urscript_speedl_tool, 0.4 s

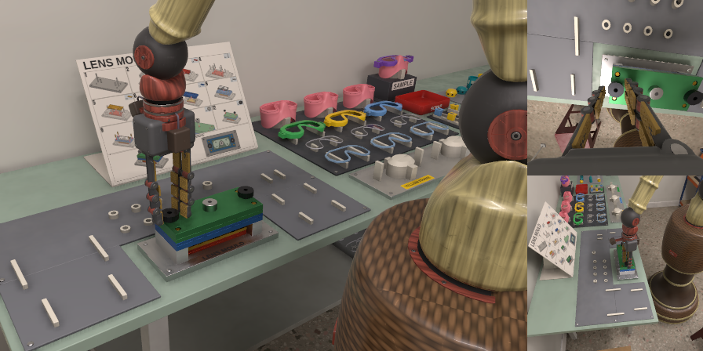R -148 469 771, 0 100 0, 69 0 72, 39. Base. Camera 573, 2 46 89, 100 -4 0

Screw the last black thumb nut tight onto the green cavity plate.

speedl(in_tool([0.001, 0.001, -0.002, 0.00, 0.00, 0.00]), a=5)
rq_move(224)
set_base([0.000, 0.000, 0.000])
